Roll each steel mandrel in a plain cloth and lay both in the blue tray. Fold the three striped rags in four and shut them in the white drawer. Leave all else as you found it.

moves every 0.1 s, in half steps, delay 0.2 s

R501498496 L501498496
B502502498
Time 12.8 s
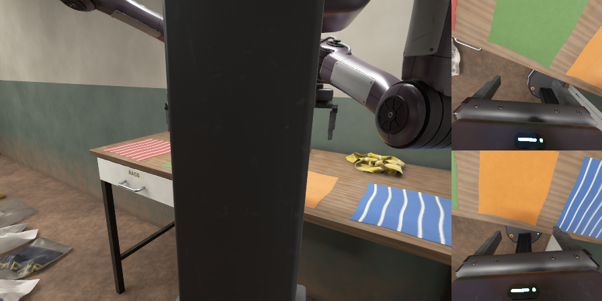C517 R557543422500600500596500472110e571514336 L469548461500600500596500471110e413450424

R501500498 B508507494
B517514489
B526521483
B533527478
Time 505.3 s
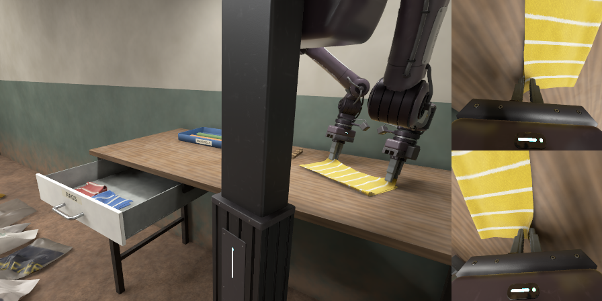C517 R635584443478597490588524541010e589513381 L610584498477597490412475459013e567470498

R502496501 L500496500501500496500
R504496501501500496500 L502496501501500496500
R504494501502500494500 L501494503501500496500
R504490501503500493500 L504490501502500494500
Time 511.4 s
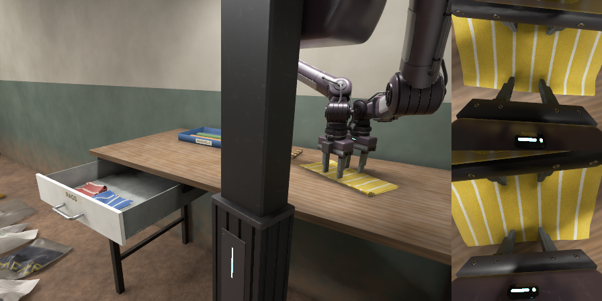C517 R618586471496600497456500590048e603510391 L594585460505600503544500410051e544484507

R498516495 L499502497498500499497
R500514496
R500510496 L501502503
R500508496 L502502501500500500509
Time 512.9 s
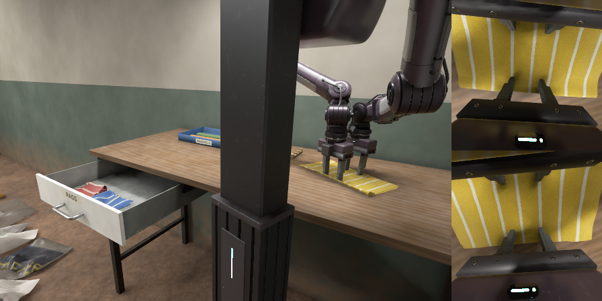C517 R618587472495600498455500590048e604509391 L595587459505600502544500410050e544485507

hold
R500508496
hold
hold
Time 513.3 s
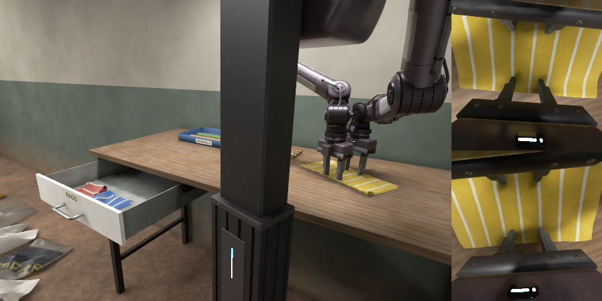C517 R618587472495600498455500590048e604509391 L595587460505600502544500410046e544485507

R500506496
R500506496499502502496 L498502499500500500496
hold
L501504498
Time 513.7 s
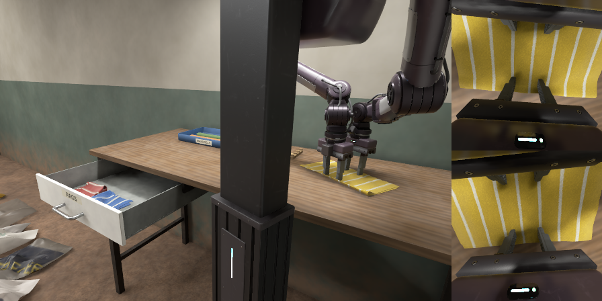C517 R618587472495600498456500590042e604509391 L595587460505600502544500410043e544485507

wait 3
R498508495
hold
hold
R498506495
hold
hold
R498508495
hold
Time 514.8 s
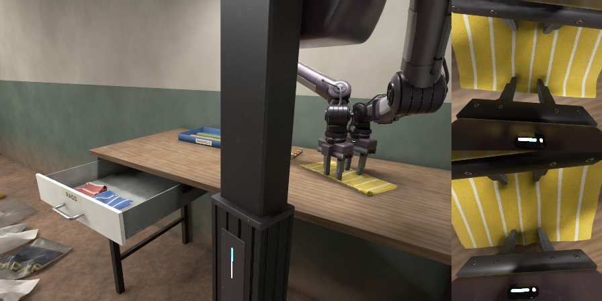C517 R618587472495600498456500590042e604510391 L595587460505600502544500410042e544485507

hold
hold
R498506495
hold
hold
R498508495
hold
hold
hold
hold
R498506495
hold
R498508495
hold
hold
hold
hold
hold
hold
R498506495
hold
R498508495
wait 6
L498504499
hold
hold
R498506495
hold
R498508495
hold
hold
R498508495500500500496 L498504499500500500495
hold
R498508495499500502495
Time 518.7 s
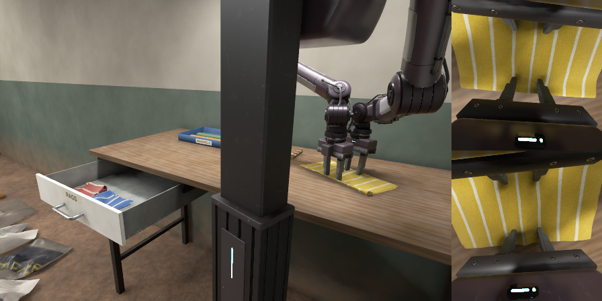C517 R618587472495600498456500590042e604510391 L595587460505600502544500410042e544485507

hold
hold
R498506495
R498506495499500502496 L500506500500500500496
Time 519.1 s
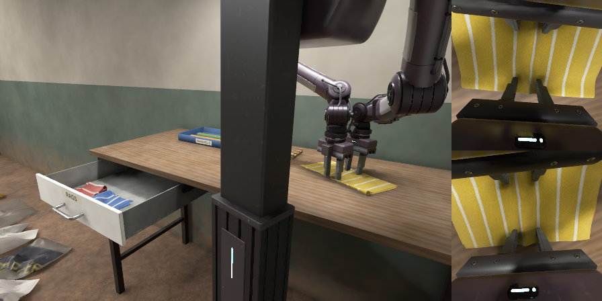C517 R618587472495600498456500590038e604509391 L595587460505600502544500410038e544485507

R497508497
L498504499
hold
R498506495500500500496 L498504499500498500496
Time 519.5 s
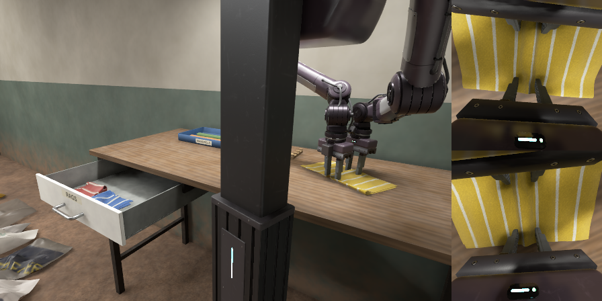C517 R618587471495600498456500590034e604509391 L595587460505600502544500410034e544485507

hold
R498508495499500502497
hold
hold
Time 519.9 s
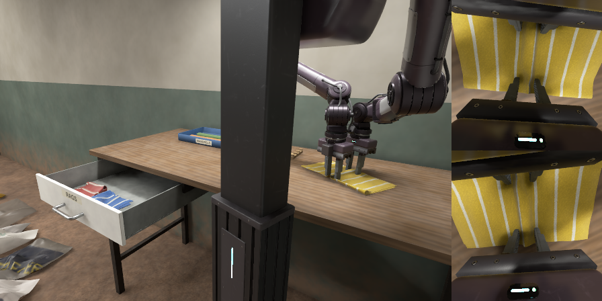C517 R618587472495600498456499590028e604510391 L595587460505600502545500411031e544485507

hold
hold
R498506495500500500497 L499504497500500500495
hold
hold
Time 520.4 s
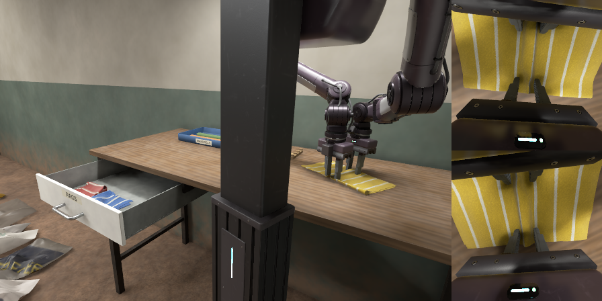C517 R618587472495600499456499590026e604510391 L595587460505600502545500410031e544485507

hold
L498504499
hold
R498506495497500501497 L498504499500500500496
R498506495497500501497
